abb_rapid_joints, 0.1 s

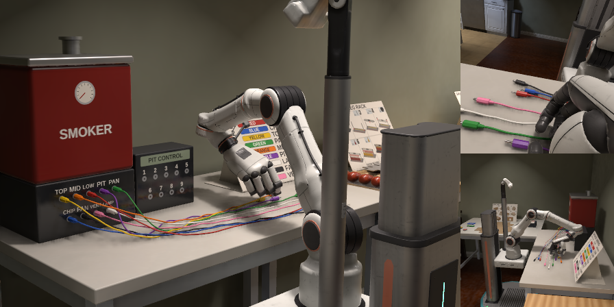R joints 14 32 78 -82 145 126, 490 -248 21, -14 -41 -90, -98 19 7, 5, tips 25 47 154, 25 86 157, 9 61 105, -14 57 94, -31 55 85. Torso joints 350. Base. Camera -844 1197 522, 71 -68 -18, -69 -72 0
MoveAbsJ [13.9,31.5,78.3,-81.8,145.1,126.5], vmax, fine, tool0;
g_MoveTo 5.2;
Set_thumb [24.5,47.4,154.4];
Set_index [25.0,86.2,156.6];
Set_middle [9.3,61.5,105.3];
Set_ring [-14.1,56.7,93.6];
Set_little [-30.6,55.5,84.7];
Set_torso [349.5];
Set_base [0.0,0.0,0.0];

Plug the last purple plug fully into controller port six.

MoveAbsJ [13.8,31.4,78.7,-81.5,144.0,126.6], vmax, fine, tool0;
g_MoveTo 5.5;
Set_thumb [24.2,46.6,154.3];
Set_index [24.9,85.7,156.4];
Set_middle [9.2,61.9,104.7];
Set_ring [-14.1,56.7,93.7];
Set_little [-30.3,55.5,84.7];
